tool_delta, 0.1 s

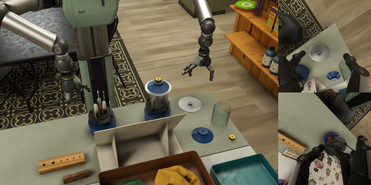R -336 915 1082, 5 99 9, 49 -10 86, 1, tips 0 -9 146, 23 90 139, 0 9 148, -23 83 142. L 342 987 1361, 0 100 -1, 92 -1 -39, 106, tips 0 63 145, 23 -102 129, 0 -61 147, -23 -101 131. Base. Camera 1146, -1 63 78, 100 2 0

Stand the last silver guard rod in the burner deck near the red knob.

R489537501500503477499t500507497i500501500m500488495r500500500 L500500500500500500499t500500500i500500500m500500500r500497497 B500500500
